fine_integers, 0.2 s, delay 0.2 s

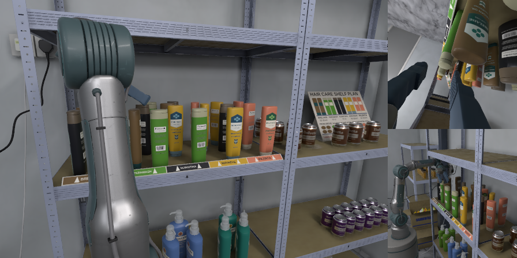R 472 -79 1268, 5 -81 -58, 100 7 -1, 53. Base. Camera -301 -26 1333, 93 -29 -22, -29 -96 1
47160,-7863,126801,15783,17018,-8289,5287,0,0,0

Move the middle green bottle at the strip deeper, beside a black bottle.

47208,-8936,125330,15991,17343,-7895,5287,1,5,1
